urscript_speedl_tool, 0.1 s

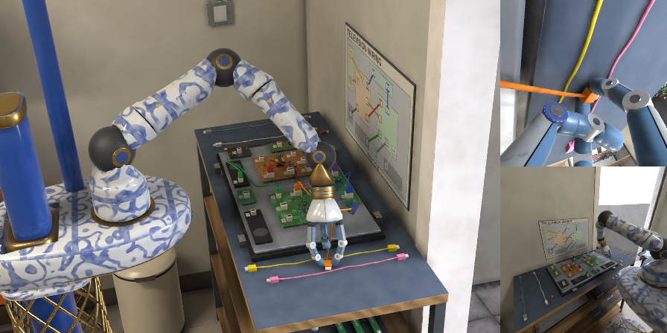R 121 1039 1375, 1 89 -46, 1 -46 -89, 25, tips 0 29 103, 15 8 150, -14 7 149. Base. Camera 1053, -3 49 87, 100 6 0

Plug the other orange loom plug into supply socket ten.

speedl(in_tool([0.000, 0.000, 0.000, 0.00, 0.00, 0.00]), a=5)
rq_move(237)
set_thumb([0.000, 0.000, 0.000])
set_index([0.000, 0.000, 0.000])
set_middle([0.000, 0.000, 0.000])
set_base([0.000, 0.000, 0.00])
